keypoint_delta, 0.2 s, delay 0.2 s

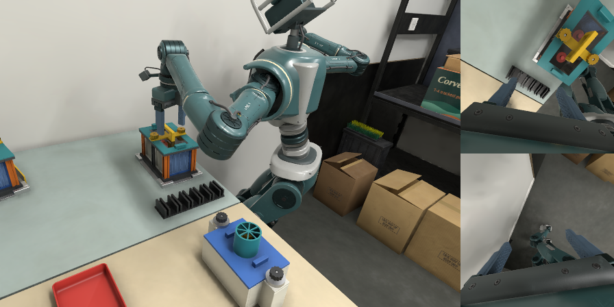R 345 396 1530, 0 100 0, 97 0 -23, 110. L -132 389 821, 0 100 1, 53 -1 85, 80. Base. Camera 613, 5 49 87, 99 -11 0

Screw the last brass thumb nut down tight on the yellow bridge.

done
